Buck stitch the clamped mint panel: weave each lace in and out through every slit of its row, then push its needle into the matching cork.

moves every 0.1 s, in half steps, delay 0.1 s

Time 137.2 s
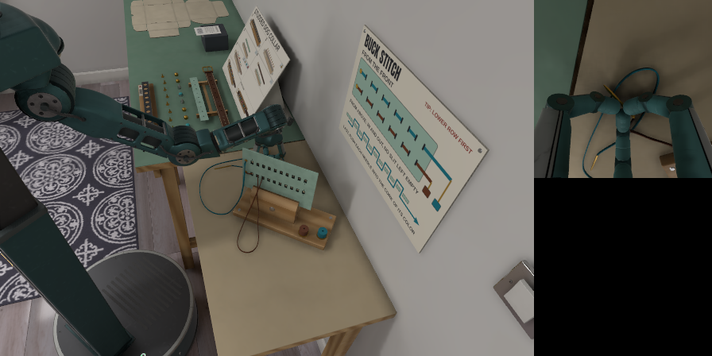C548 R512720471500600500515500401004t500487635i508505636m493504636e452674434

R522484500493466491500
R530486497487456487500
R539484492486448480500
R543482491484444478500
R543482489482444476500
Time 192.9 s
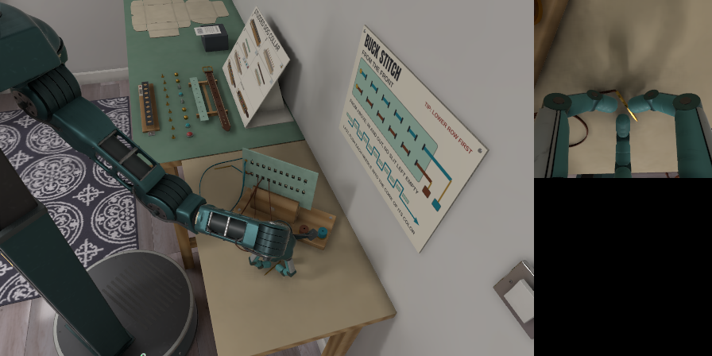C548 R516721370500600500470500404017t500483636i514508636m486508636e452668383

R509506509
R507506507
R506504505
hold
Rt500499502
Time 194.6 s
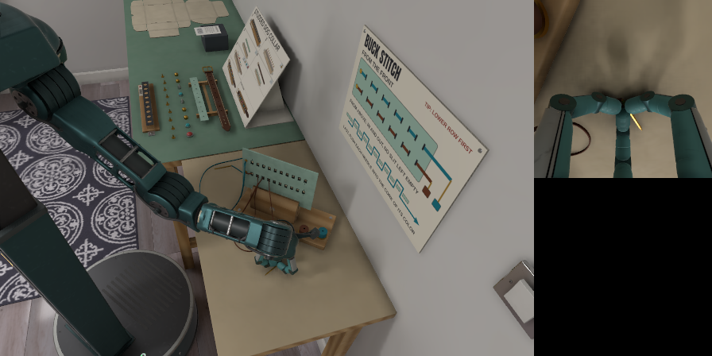C548 R518723372501600500471501404004t500488636i511506637m494504637e453667383

Rm505497500
Rt500501500i498499499m502499498
R500504500t500504498i493496496m505497495
R500490500t500505497i492496495m506497494
R500476498i492495495m507496494
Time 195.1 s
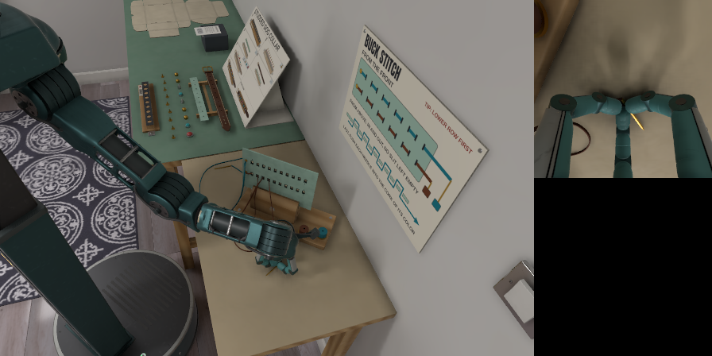C548 R518723372501600500471501404002t500489636i511506637m496502637e453667383

R505466488496498496500t500504497i491495494m508496493
R512462477495498491500m508495493
R520454460494496485500t500504497i490494493m509495492
R528446445490494479500t500503498i492495494m507496493
R532432429487492472500t500500501i496498497m503498497
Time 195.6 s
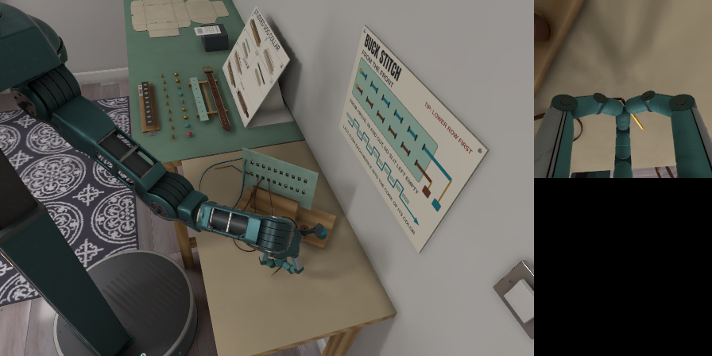C548 R522713365509600496473499404002t500491635i511506637m496502637e454665381

R533420421483490470500t500502499i493496496m506497495
R529410415479490468500t500507495i487493490m512493489
R525408414479490470500i486492490
R521406418477490471500t500507495i486492489m513492488
R517402419477490471500t500508495i485491489
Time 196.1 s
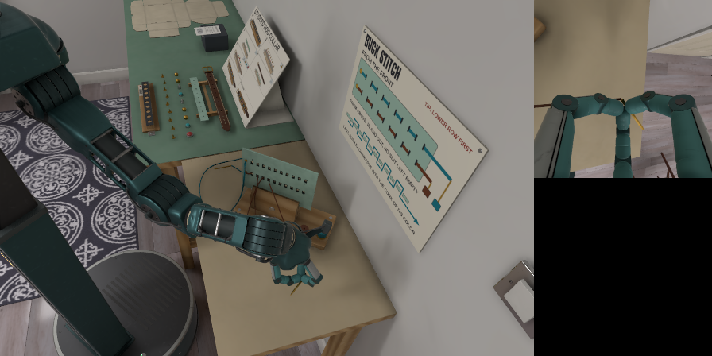C548 R531690343536591482480489403001t500491635i511506637m496503637e454657372

R510400421475490471500t500508494i484491488m514492487
R504398422475492473500t500509493m515491486
R498398425472492475500t500509493i483490487m516491485
R494396427471492475500t500510492i482490486m517490484
R489394430470490477500i482489485
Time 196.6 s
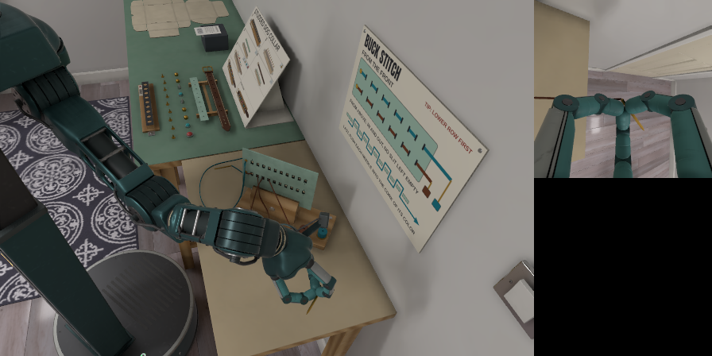C548 R533662322559573467484470406001t500492635i511506637m496503637e452648363

R485392434470490479500t500511492i481489485m518490483
R478390437468492479500
R472388441468492479500
R468388444466492480500t500511491i481489484
R465388450466494482500
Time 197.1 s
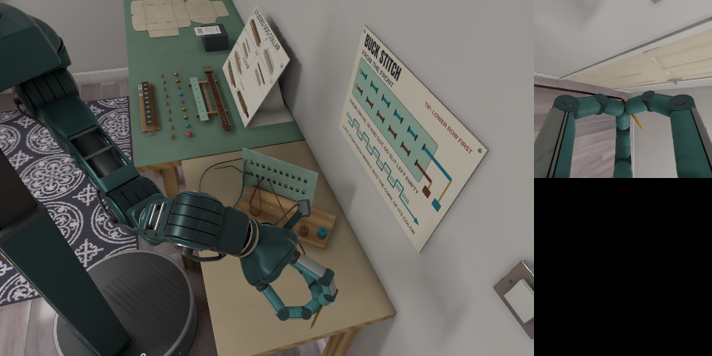C548 R528632305575548455483448416000t500492636i511506637m496503637e447638354

R461388454463494484500
R456386459463494486500
R452388463463494486500
R449388468461494488500
R446388474459494490500
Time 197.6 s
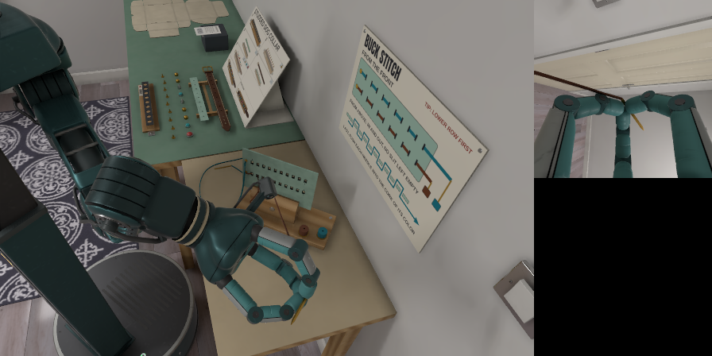C548 R517601293583520448479425437000t500492636i511506637m496503637e441628346

R442386480457496489500
R437388485457496491500
R437390491456496493500
R438396497458496496500
R439404502460498496500
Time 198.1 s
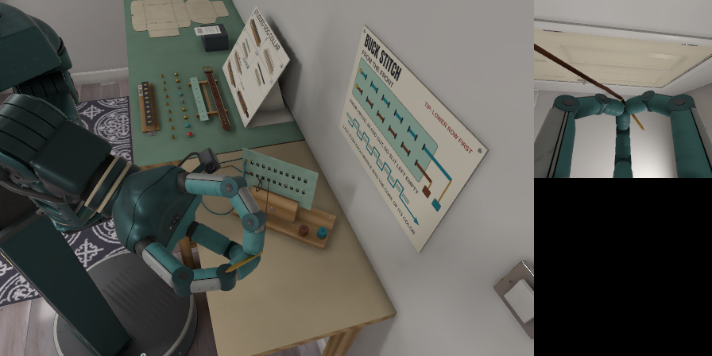C548 R501571289586494450475408469000t500492636i511506637m496503637e433618340

R447422502466500498500
R462438500476500499500
R477450486486500499500
R489458471
R495470471500500500500
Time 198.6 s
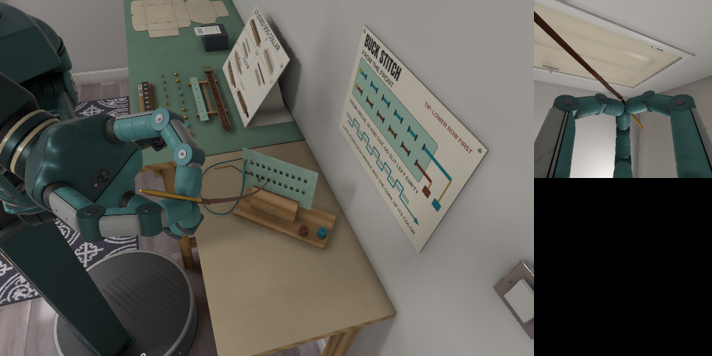C548 R490552287586481453474404491000t500492636i511506637m496503637e425608337

R496476477
R496480481
R496484485
R497490492
hold
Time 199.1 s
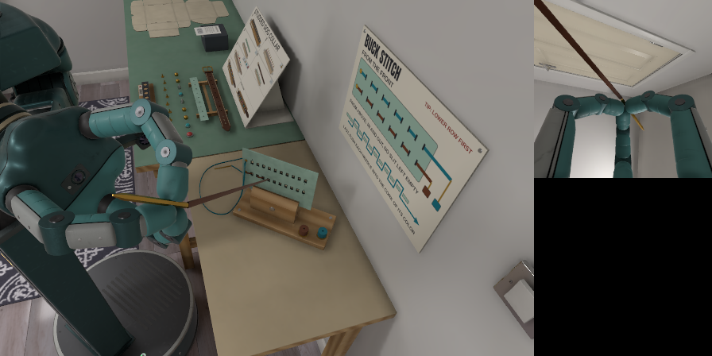C548 R489547282587482453474404490000t500492636i511506637m496502637e422598338

hold
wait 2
R501512510
R504526523498498500500
R510544539492492499500
R513558552486486499500
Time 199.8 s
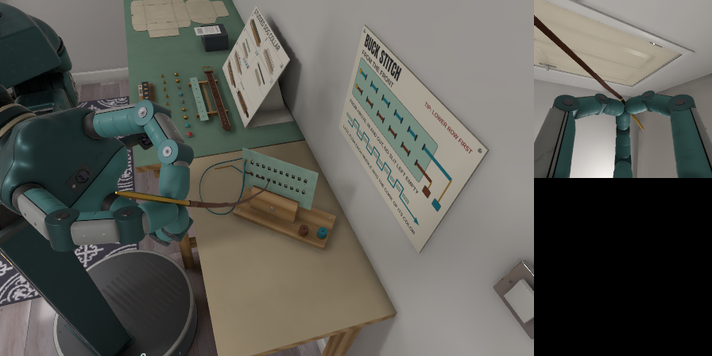C548 R489549284586481453474404491000t500492636i511506637m496503637e423602337

R511578564480480498500
R507592569478474498500
R499602570478472498500
R490604571478474500500
R486606573478476502500
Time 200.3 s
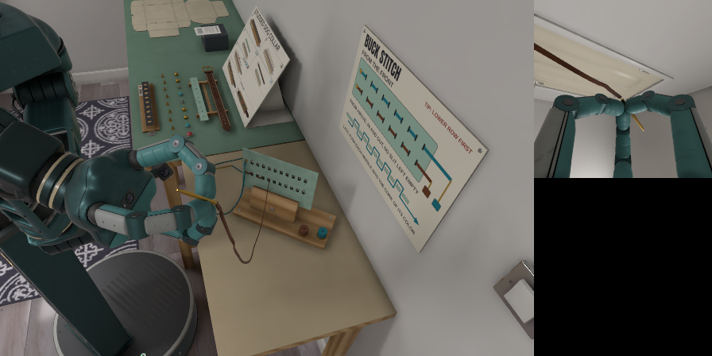C548 R492570301593473473473404502000t500492636i511506637m496502637e424630337

R482604573477476504500
R480602574479476504500
R478600576481476504500
R474598578479476504500
R471598579479476504500
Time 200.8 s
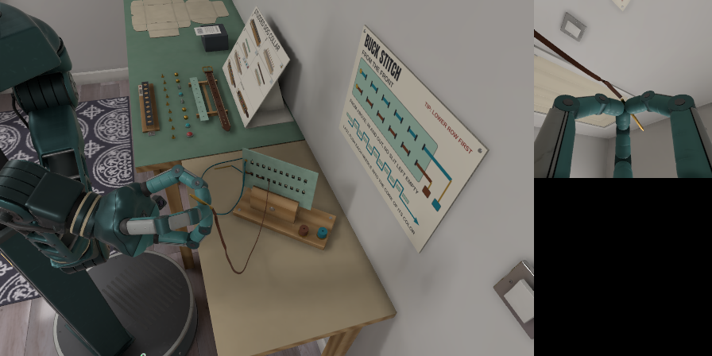C548 R487597321596473498473405515000t500492636i511506637m496502637e419659344

R471594581479478504500
R471592583479478504500
R471590585477478504500
R471588587477478504500
R470584589477476504500
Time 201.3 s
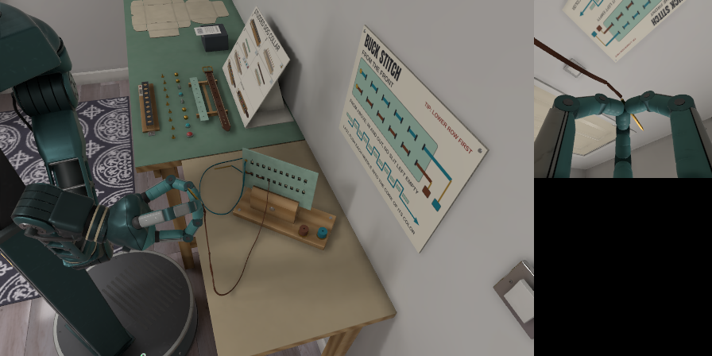C548 R479622344595477522472408527000t500492636i510506637m496502637e411680359

R472582590475476505500
R476584590473478505500
R482584591471478505500
R489584589469478509500
R499588584467478511500
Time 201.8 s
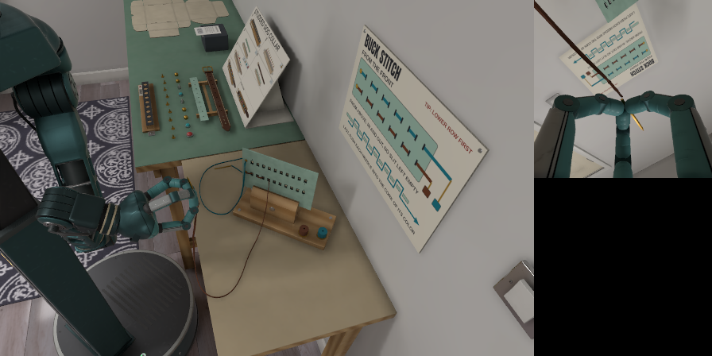C548 R472645368589489544468415542000t500492636i510506637m496502637e404695378

R516594574464480516500
R534600562464484520500
R553598546463488524500
R569594533465494528500
R582588527465500530500
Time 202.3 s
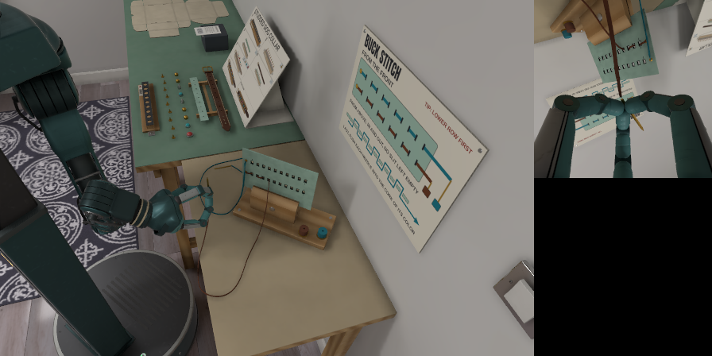C548 R478671387580519557472427563000t500492636i510506637m496502637e404701396

R590582528465502528500
R591572534463506524500
R589562538464508520500
R576546540466508517500
R562532539471506511500
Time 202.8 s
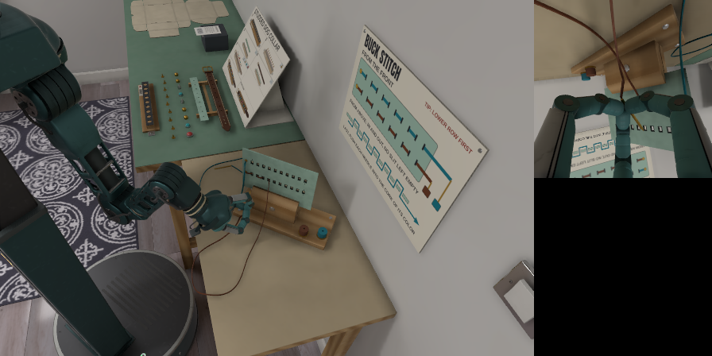C548 R501694396571554544488447584000t500492636i510506637m496502637e415700403

R545518531477504506500
R528510521486502502500
R515504512
R506502505498502500500
hold
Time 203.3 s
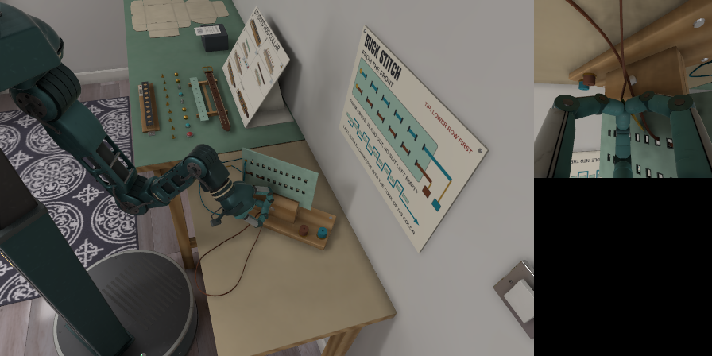C548 R511700402569565532493462592000t500492636i510506637m496502637e421698409

R498498500
hold
R500498500
R506492505500502502500
R509484509500504504500
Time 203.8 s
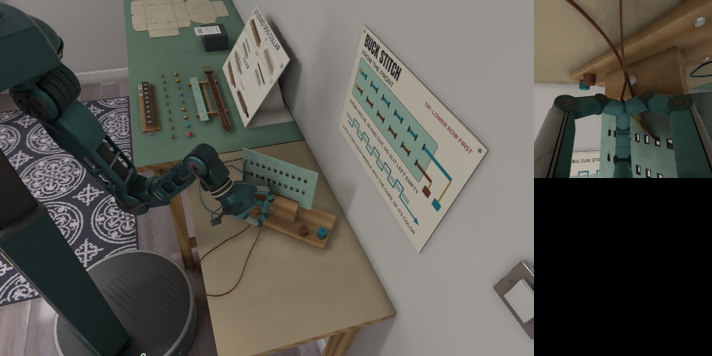C548 R511699403569565531494462592000t500492636i510506637m496502637e421698409

R507484513
R505488513
R505490511
R505490511
R505490511
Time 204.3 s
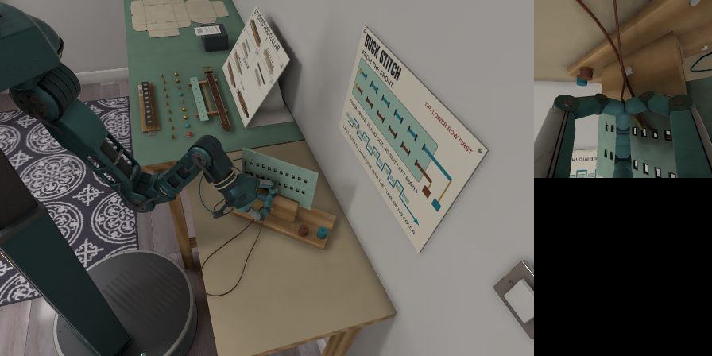C548 R513696405568567530496462593000t500492636i510506637m496502637e425697410

R505488511502500498500
R505488513504500498500
R505490513506500499500
R505492511506500497500i481489484
R503496506508500497500
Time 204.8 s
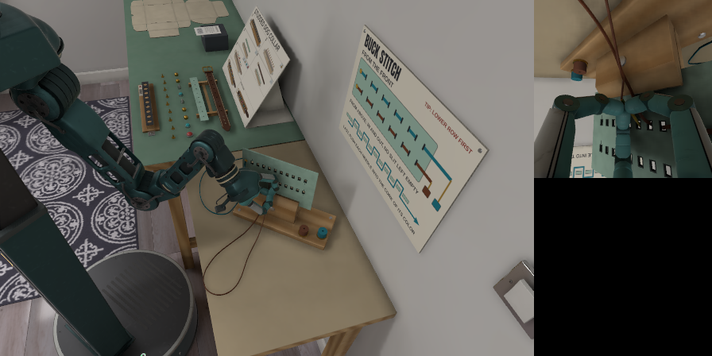C548 R514693408569565531496460592000t500492636i510506637m496502637e428696411

R502500502511500495500m518489482
R500502500515500494500
R500502502513500493500
R500502502511500495500m518490483
Rt500509493i484491488m515491487
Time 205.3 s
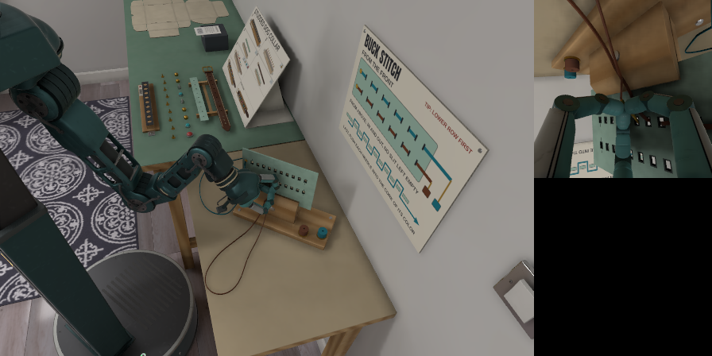C548 R515693410572558538494451587000t500492636i510506637m496502637e425697410

Rt500506495i488493491m512493490
Rt500504497i491495494m509495493
Rt500502498i493496496m506496495
hold
hold
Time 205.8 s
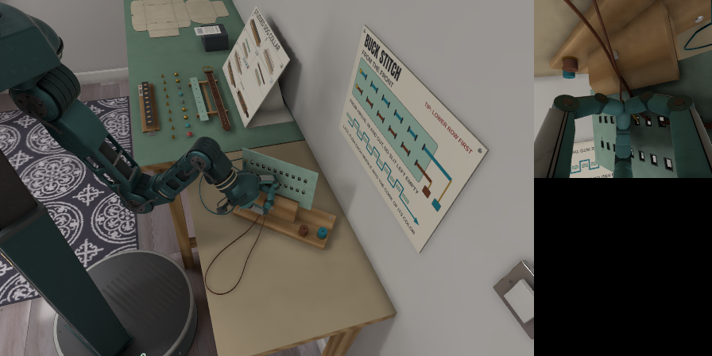C548 R515693410573557539494449586000t500491636i510506637m496502638e425697409

R500502502
R502504500
R502508500
R500512498
R499516494t500502499i494497497m506497496
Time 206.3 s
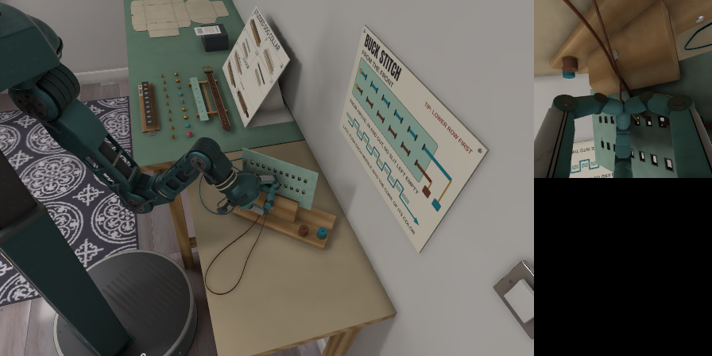C548 R515693410573556539493449586000t500491636i510506637m496502638e425697409

R497520492i495497497m505497497
R495524489
R495526487i496497498
R497522492t500501499m506497497
R498516496
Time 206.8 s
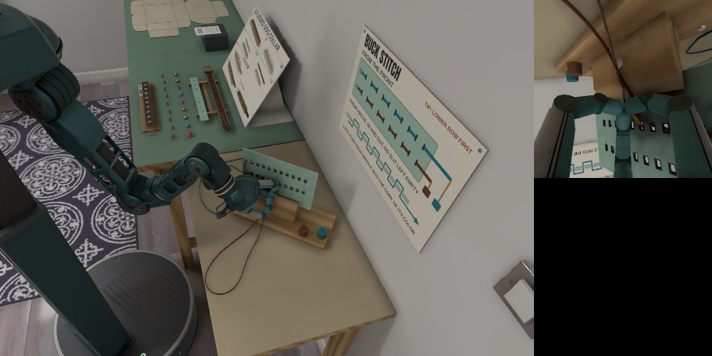C548 R514696407573556539493449586001t500491636i510506638m494503638e423698409

hold
Ri498499498m505497497
hold
hold
hold
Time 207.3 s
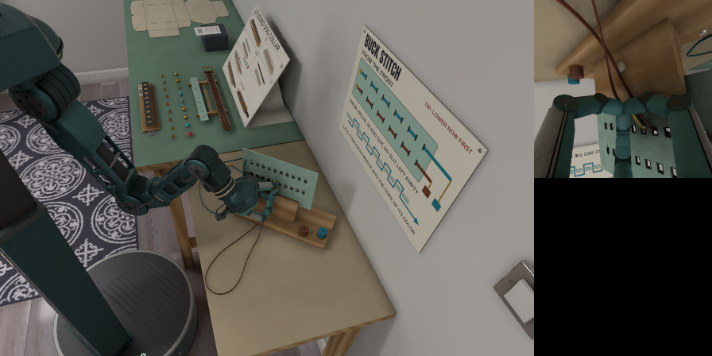C548 R514697407573556539493449586000t500491636i509505637m495503638e422698409

hold
R498494500502498496500
R498484500507496493500t500503498i495497497m507496495
R502478502509494489500t500504497i493496495m509495493
R503476506511494489500t500503499i495497497m507496495
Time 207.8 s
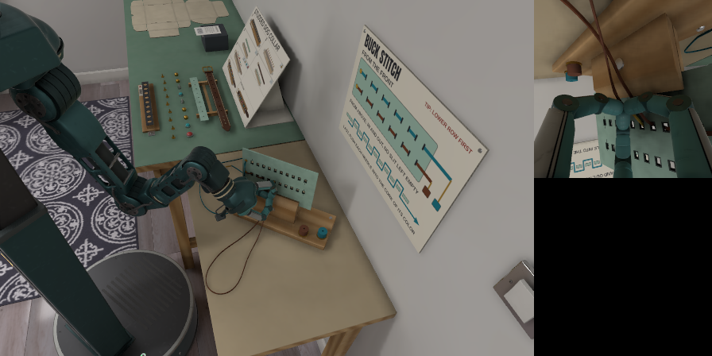C548 R514695407574553542490447584000t500491636i509505637m495503638e421698408

R503478508511494489500t500502499m506496496
R503482508509496491500
R503488508507496493500
R503490508505496494500
R503492506505498494500
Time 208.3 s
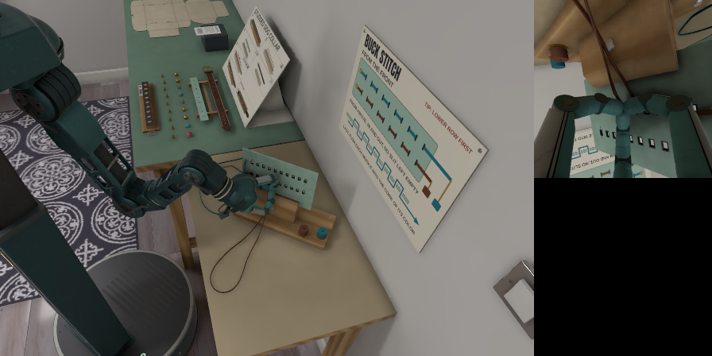C548 R515690410575543550481441579000t500491636i509505637m495503639e420699407

R503492506505498494500
R501492506505498494500
R501492506
R502490504
R502490504
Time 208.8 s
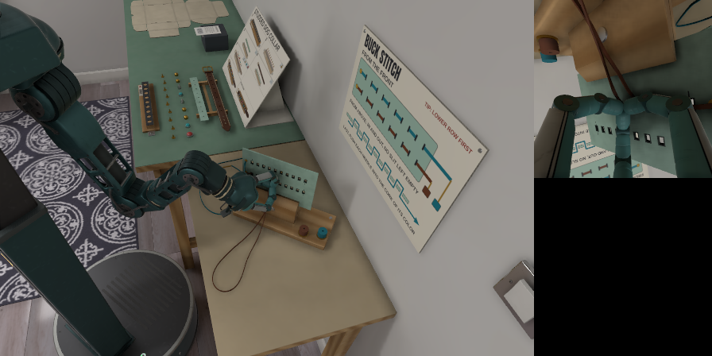C548 R515687411576538552478439577000t500491636i509505637m495503639e420699407

R502494504
Rm507496495
Rt500503498i495497496m507496494
Ri494497496m508495494
Rt500504497i493496495m509495493
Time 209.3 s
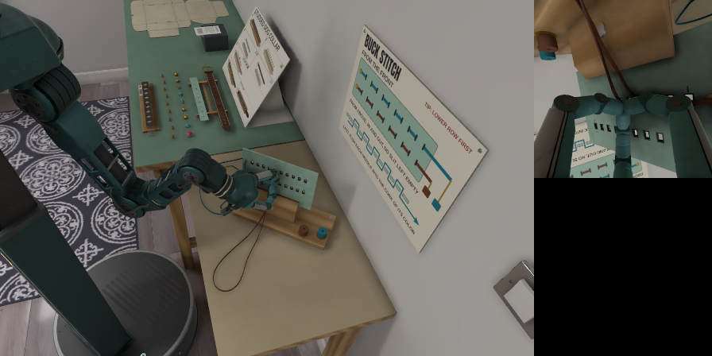C548 R515687412576538552478440577000t500491636i508505637m495503638e421698407

hold
Rt500501498i496498496m505497495
Rt500496499i501501498m497502497
Rt500493500i505503499m491505498
Ri506503500m491505499
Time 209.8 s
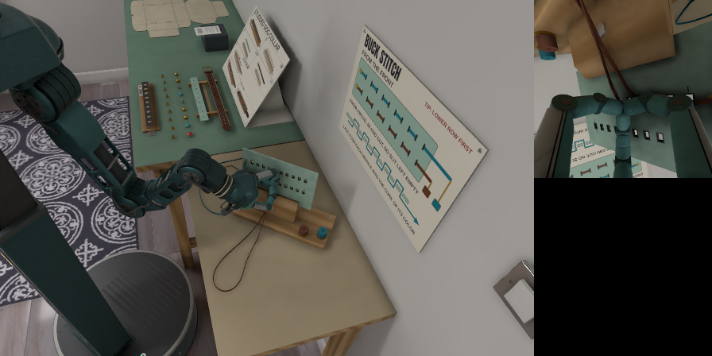C548 R516686412576538552478440577002t500489635i509505636m494504636e421698407

Rt500496501i507504501
Ri507504502
R500500504i506504503
Ri506503503
hold
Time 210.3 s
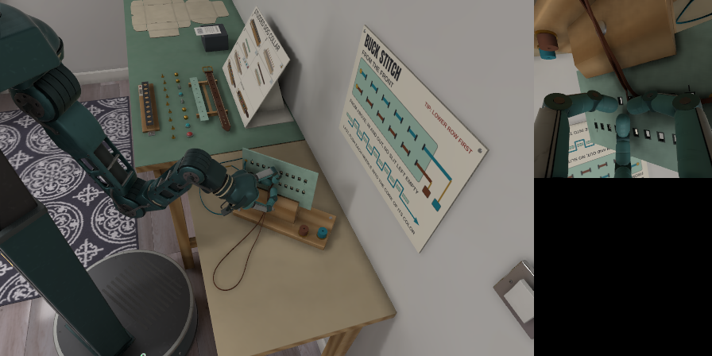C548 R516686411576538552478440577015t500484636i513507635m486508636e421698407

R498502504i506503504
R494502497
R491504489
R490504483
R488500481i499500500
R479494474i497498498
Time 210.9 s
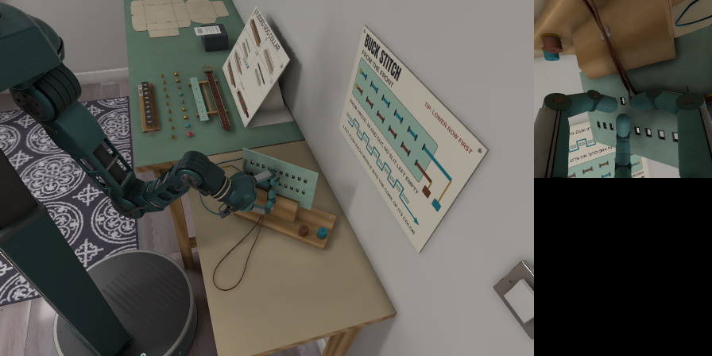C548 R514687409576538552478440576019t500484636i518510638m486508636e420699406

R473488469502500498500i496498498
R487468474504508496500
R508448483509516495500
R524424484515526492500
R530410483519532488500
